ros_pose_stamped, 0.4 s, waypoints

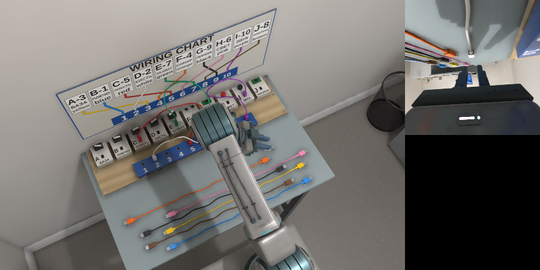R 471 -241 50, -30 -76 -57, 93 -36 0, 22. Base. Camera 41 237 1358, 39 -20 -90, -44 -90 1
pose: {position: {x: 0.4705, y: -0.2413, z: 0.0503}, orientation: {x: 0.731, y: 0.501, z: -0.383, w: 0.260}}
gripper: {position: 0.0217}
base: {forward: 0.0000, left: 0.0000, turn_left: 0.000}

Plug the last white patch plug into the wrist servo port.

pose: {position: {x: 0.4706, y: -0.2416, z: 0.0170}, orientation: {x: 0.733, y: 0.499, z: -0.385, w: 0.255}}
